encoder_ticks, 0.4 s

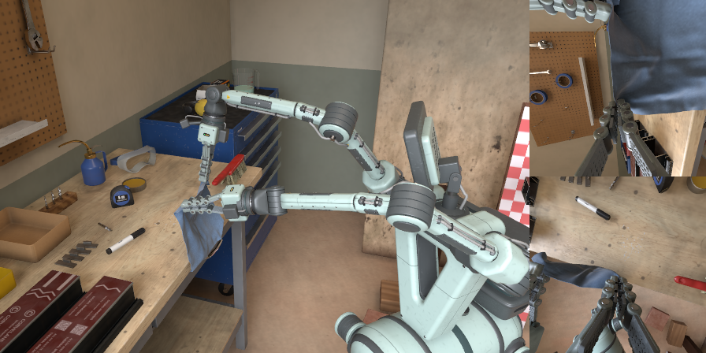R joints 141 -7 119 69 46 85 -10, 583 -444 324, 22 -1 -98, -64 -76 -13, 2. L joints 127 -9 -120 76 35 -24 -153, 674 -315 312, 72 -66 -21, -24 4 -97, 1. Torso joints 246. Camera 979 731 926, -40 -80 -44, -89 45 0
3652,1965,3400,2837,2572,3020,1940,2,3498,1944,684,2914,2443,1776,307,1,246

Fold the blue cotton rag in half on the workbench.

3586,2016,3397,2774,2600,2968,1974,0,3333,1879,727,2724,2290,1815,337,0,246
